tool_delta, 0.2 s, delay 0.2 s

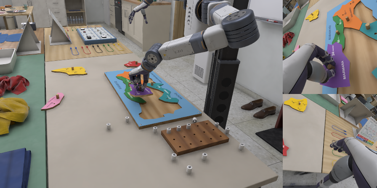R -18 289 1714, 0 100 0, -100 0 -2, 96, tips 15 -12 123, 21 106 124, 4 106 125, -13 107 122, -28 104 102. L 3 467 972, 1 100 1, 68 0 -74, 5, tips 15 -37 124, 24 -57 125, 5 -58 125, -10 -43 56, -22 -42 51. Base. Camera 549, 1 46 89, 100 -1 0

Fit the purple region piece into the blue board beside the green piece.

R500500500500500500500t500500500r500500500 L468597505499500504495t501489496i499506498m500505498r500501500l501501501 B500500500
